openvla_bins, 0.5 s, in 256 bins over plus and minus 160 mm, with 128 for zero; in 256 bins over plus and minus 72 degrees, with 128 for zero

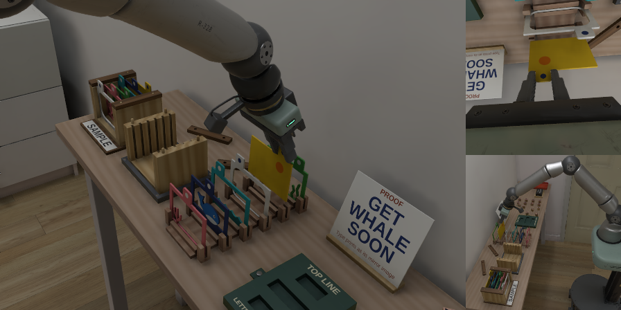R 87 -8 841, 31 62 72, -58 -47 66, 24. Camera 612, 2 -82 -57

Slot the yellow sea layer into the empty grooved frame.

112 63 99 131 130 125 35
